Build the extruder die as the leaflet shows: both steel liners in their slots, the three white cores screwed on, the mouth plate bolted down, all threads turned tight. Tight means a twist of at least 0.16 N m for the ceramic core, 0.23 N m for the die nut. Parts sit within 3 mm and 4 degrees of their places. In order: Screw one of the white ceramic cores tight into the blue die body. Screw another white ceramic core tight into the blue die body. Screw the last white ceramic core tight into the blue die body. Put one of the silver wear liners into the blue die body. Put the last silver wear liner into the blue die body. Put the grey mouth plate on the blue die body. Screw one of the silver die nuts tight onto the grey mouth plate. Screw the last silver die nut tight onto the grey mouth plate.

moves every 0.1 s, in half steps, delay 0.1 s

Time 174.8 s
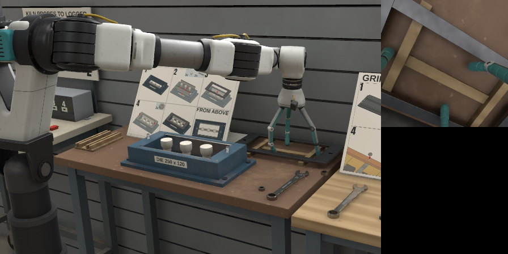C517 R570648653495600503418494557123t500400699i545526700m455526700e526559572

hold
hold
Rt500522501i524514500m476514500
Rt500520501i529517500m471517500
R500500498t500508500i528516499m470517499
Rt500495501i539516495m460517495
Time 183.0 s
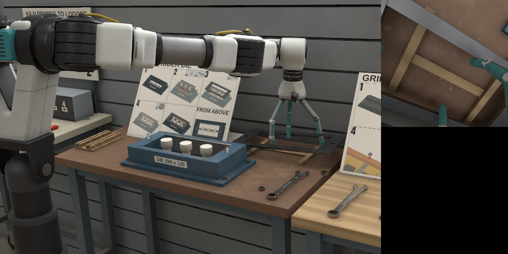C517 R570639653495600504418494557140t500387690i552526705m448526705e528555569

R486410478t500485491i586529459m414530459e513458483
R474418460t500486492e516466458
R459434437503498504500i585530459m414531459e521474429
R447456419t500486492e521482410
R438474404t500487493i585530460m415531460
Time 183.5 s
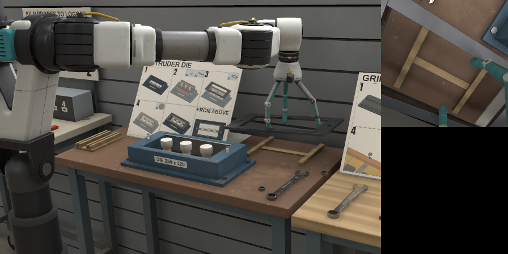C517 R564625646495600504418494557140t500388690i552527705m448526705e532548555

R433486399501500504500i585531460
R428490400501500506500t500488494m415532460
R420492405i584531460
R411492418503500506500m416532460
R401492434t500487493i584530460
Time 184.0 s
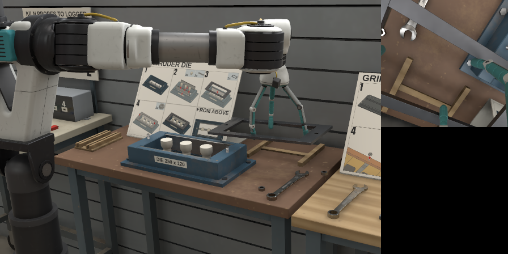C517 R549625627494600505418492557140t500390691i552529705m448528706e533547531

R393492454
R385492475t500488493i583531460
R384492498
R383492519501498504500m416531460e504502532
R386492534t500487494e506504552
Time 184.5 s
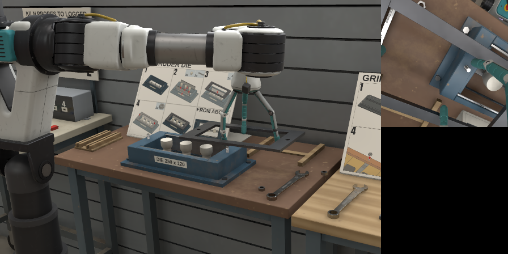C517 R527625622493600505419491557140t500390691i552529705m448529705e533547525

R388494544m417531460
R391494548m417532460
R391494548
R393492547t500488493i583531460
R393492547
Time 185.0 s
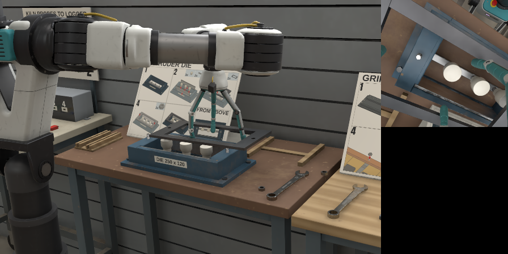C517 R504625632493600505418491557140t500391692i553530705m448529705e533549538

R408500540e496510582
R434514529e494514564
R464518515e495512540
Rt500486494
R495500497
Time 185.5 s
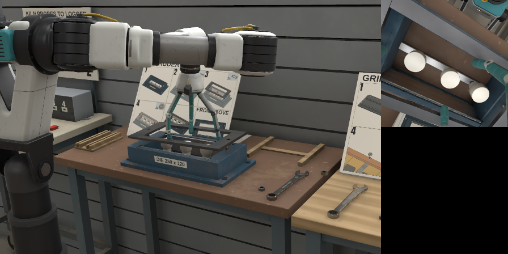C517 R491629639492600505418491557140t500391691i553530705m448530705e533552548

hold
Rt500486493
hold
hold
Rt500486492
hold
hold
hold
hold
hold
hold
Ri582531460
hold
Rt500485492m417532460
hold
hold
hold
hold
hold
hold
hold
hold
Rt500484492
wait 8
Ri582532460
hold
Rt500484491
R500492498
R498496500502502502500
R499498504503502504500
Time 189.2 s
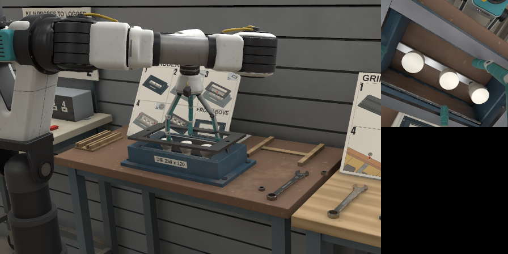C517 R491629639492600505418491557140t500391691i553530705m448530705e533553548

R498500502
R500498500
Rt500483491
R499496496
R499498496
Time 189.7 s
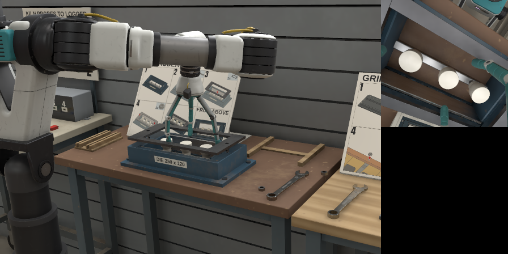C517 R490631640491599506419489557140t500391691i553530705m448530705e533553548

R499500496
R501500496
R501502496m418533460
R501502496
R501504496
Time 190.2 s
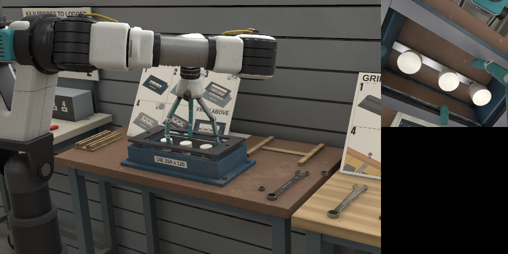C517 R490633640491599506419489557140t500391691i553530705m448530705e532554548

R500504498
R500506498t500483491
R501506496t500483492
R501502496
R501498496
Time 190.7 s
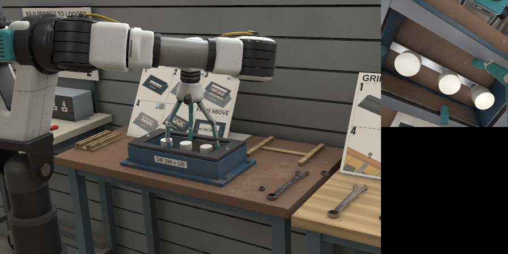C517 R490635640491599506419489557140t500391692i553530705m448530705e532555548

R501498496i581532460
R501498496
hold
hold
Rt500483490
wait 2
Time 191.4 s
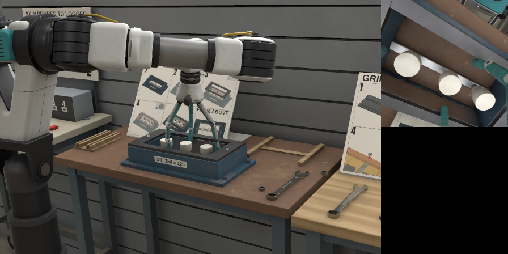C517 R490635640491599506419489557140t500391692i553530705m448530705e532555548

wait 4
Rt500482490
hold
hold
Rt500507504i548518484m451518484
Rt500512507i500500497m500500497
Ri500497497m500497497
R498494498500500502500t500515506m501496498
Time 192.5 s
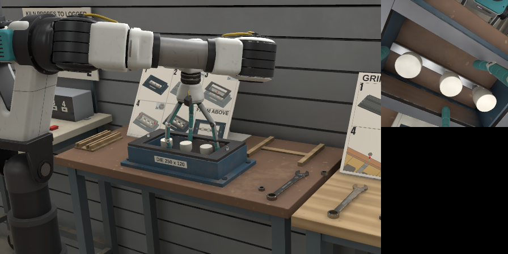C517 R491636640491599506419489557134t500401697i551532703m449532703e532555548

Rt500508503i501500499m500500499
Rt500503501i500501499m499502499
R502502498t500499499i500501498
Rt500498499i500500498
hold
Rt500499500m500500499
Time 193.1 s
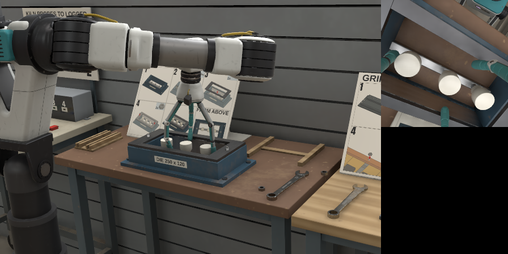C517 R490635640491599506419489557127t500407699i550530700m450530700e532555548

Rt500501500m500500498
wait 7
Ri489493499m511492499
Ri490493499m510493500
Ri493495500
hold
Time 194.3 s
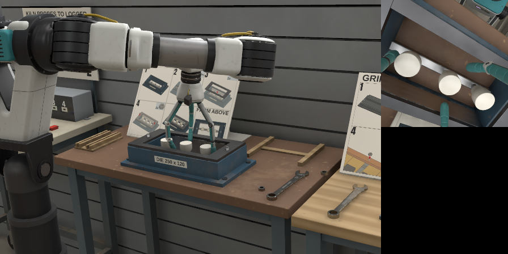C517 R490635640491599506419489557110t500408699i541523699m459523699e532555548

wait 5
R501478496
R501456496
R503440495497500494500
R503444495491500487500
R501460496489500484500
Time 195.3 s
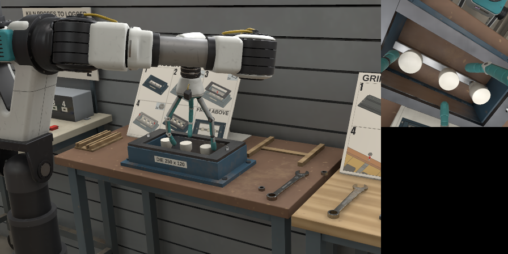C517 R491629639492600506419490557110t500408699i540523699m459523699e533552549

R501478496489500484500
hold
hold
hold
hold
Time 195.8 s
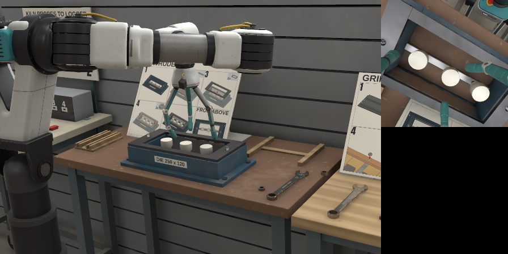C517 R491625639500600500418500558110t500408699i540523699m459523699e532551554

hold
Rt500499500i502502501m498501501
Rt500498500i513508503m487507503
Rt500497500i527516503m473516503
Rt500497500i535520499m465520499
Ri528516497m472516497
Rt500499500
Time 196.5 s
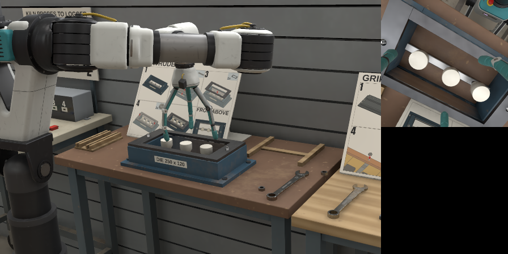C517 R491625639500600500418500558165t500404699i574543702m426543701e532551554

hold
hold
hold
R513488483500492500500t500507500i495497500m505497500
R528478468500482500500t500512500i490494500m510495500
R554478441500464500500t500512500i491495500m510494500e511474439
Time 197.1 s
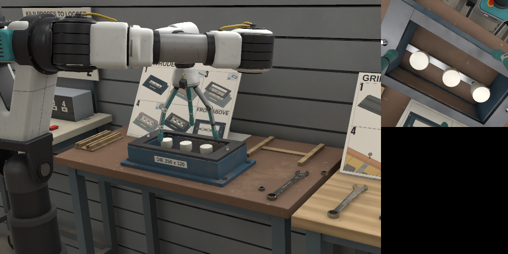C517 R493623637500600500416500555165t500412699i577545700m423545700e532550552

R573488416500450500500t500512500i491495499m510495499
R588496397500440500500t500513500i491495499m510494499
R597500391500434500500t500512500i491494500m510494500
R599500389500432500500t500512500i490494500m511493500
R599500389500432500500t500512500i489494500m512493500
